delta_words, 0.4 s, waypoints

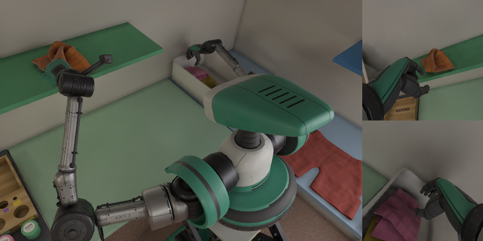R 146 891 1329, -4 98 18, -64 -16 75, 46, tips 15 16 124, 21 77 125, 4 77 125, -13 78 122, -28 79 110. L -290 539 647, -10 87 48, 73 39 -56, 20, tips 15 -23 124, 15 -71 125, 7 -44 74, -10 -41 66, -22 -39 59. Base. Camera 1015, 6 72 69, 100 -9 0

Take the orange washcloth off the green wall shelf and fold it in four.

R right 15 up 50 near 11 tipnear 2 ccw 1 tipleft 3 open 1t500500500i500500500m500500500r500500500l500500500 L right 0 open 1t500500500m500500500r500500500l500499499 B500500500
